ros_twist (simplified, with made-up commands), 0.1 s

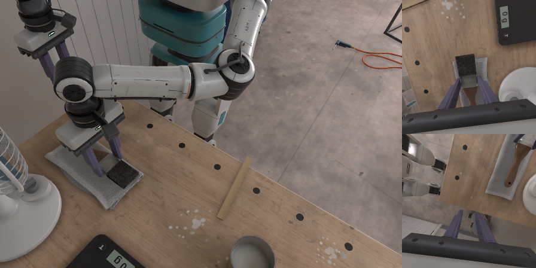R 467 -84 115, 0 0 -100, 99 15 0, 38. L 570 179 70, -1 1 -100, 100 -3 -1, 50. Camera 769 559 665, -53 -33 -78, -57 82 5

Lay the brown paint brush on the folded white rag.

right_twist: {linear: {x: 0.000, y: 0.000, z: 0.000}, angular: {x: 0.00, y: 0.00, z: 0.00}}
right_gripper: {position: 0.038}
left_twist: {linear: {x: 0.021, y: -0.055, z: -0.099}, angular: {x: 0.00, y: 0.00, z: 0.00}}
left_gripper: {position: 0.040}
